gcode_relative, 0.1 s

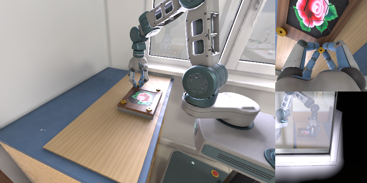R 522 -24 62, 0 0 -100, 99 -14 0, 20, tips 0 -20 156, 19 0 156, 0 20 156, -20 0 157. Base. Camera 216 545 393, 40 -76 -51, -87 -49 4

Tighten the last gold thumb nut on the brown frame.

G91 G1 X0.1 Y0.4 Z0.3 A0.0 B0.0 C-12.4 S5.9
